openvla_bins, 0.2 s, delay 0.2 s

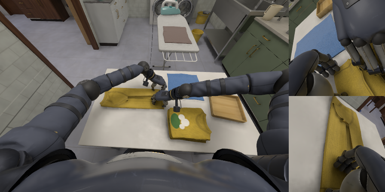R 96 57 646, -2 53 85, -93 -31 17, 46, tips 15 16 124, 21 77 125, 4 77 125, -12 78 122, -28 80 109. L 101 -44 712, 2 54 84, -100 -3 5, 47, tips 15 -16 124, 21 -78 125, 4 -78 125, -13 -78 122, -28 -80 110. Base. Head 0 57. Camera 593, 0 -54 -84

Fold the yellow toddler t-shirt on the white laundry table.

127 128 129 128 128 128 96 129 135 127 128 124 127 128 125 127 128 122 128 128 122 128 127 128 128 128 130 127 96 129 120 127 128 132 128 128 130 128 128 133 128 128 133 128 128 128 128 128 128
